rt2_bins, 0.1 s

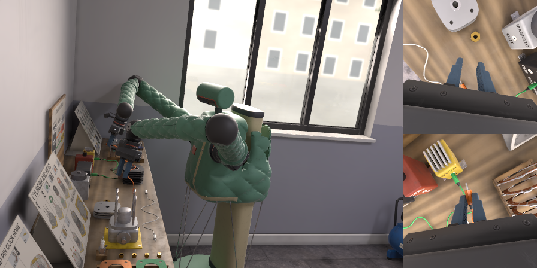R 578 -241 131, 29 -16 -94, -48 -87 0, 11. L 614 219 122, 27 17 -95, 53 -85 0, 28. Camera 1011 1782 715, -43 -88 -23, -90 41 12

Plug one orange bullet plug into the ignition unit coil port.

0 128 128 128 128 128 128 254 123 124 126 129 128 142 189
